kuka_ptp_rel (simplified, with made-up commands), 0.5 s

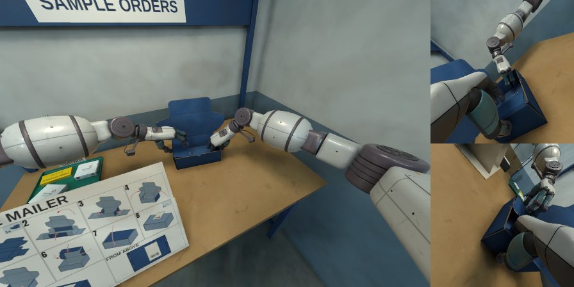R joints 100 29 -81 79 103 -55 -77, 816 22 25, 32 12 -94, -33 94 1, 3, tips 22 48 153, 28 72 154, 6 72 153. L joints 110 65 -97 104 117 -23 -53, 754 226 93, 32 -22 -92, -38 86 -34, 52, tips 22 -22 153, 30 -95 155, 6 -95 155. Torso joints 425. Base. Head 3 40. Camera 224 4 568, 77 4 -64, 5 -100 0

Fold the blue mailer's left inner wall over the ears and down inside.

R: PTP_REL {A1 0.09, A2 0.00, A3 0.00, A4 0.05, A5 -0.03, A6 -0.03, A7 0.08}
R: GRIP(0.0)
L: PTP_REL {A1 9.10, A2 -5.29, A3 -10.95, A4 0.78, A5 -21.24, A6 -5.05, A7 16.41}
L: GRIP(53.3)
L: SET_thumb({thumb_x -0.8, thumb_y 1.4, thumb_z 0.0})
